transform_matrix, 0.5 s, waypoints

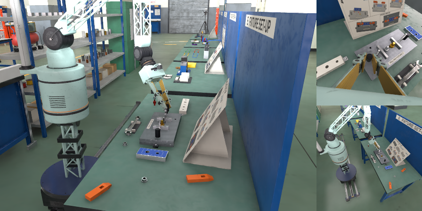R -291 -669 89, -48 -39 -78, -62 79 -1, 23. Base. Camera -1640 -615 586, 94 -1 -35, -1 -100 0
matrix: -0.619 -0.619 -0.485 -0.291 -0.483 0.786 -0.387 -0.669 0.620 -0.006 -0.784 0.089; gripper: 0.023
base: 0.000 0.000 0.000

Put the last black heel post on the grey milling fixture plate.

matrix: -0.617 -0.619 -0.486 -0.290 -0.484 0.786 -0.385 -0.669 0.620 -0.002 -0.784 0.084; gripper: 0.019
